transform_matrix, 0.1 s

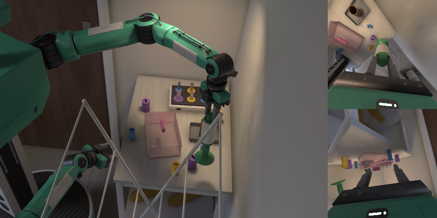R 403 183 111, 13 87 -48, -99 15 1, 66. L 739 354 363, 5 -12 -99, 89 -45 10, 31. Base. Camera 1033 -545 1334, -33 61 -72, 86 51 3
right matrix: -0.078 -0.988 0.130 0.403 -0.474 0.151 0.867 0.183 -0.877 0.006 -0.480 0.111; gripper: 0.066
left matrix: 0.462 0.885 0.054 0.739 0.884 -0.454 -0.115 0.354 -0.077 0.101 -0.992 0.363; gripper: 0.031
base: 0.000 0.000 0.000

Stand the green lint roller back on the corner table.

right matrix: -0.077 -0.989 0.130 0.402 -0.474 0.151 0.867 0.183 -0.877 0.006 -0.480 0.111
left matrix: 0.341 0.940 0.029 0.767 0.939 -0.340 -0.047 0.379 -0.034 0.043 -0.998 0.322; gripper: 0.001
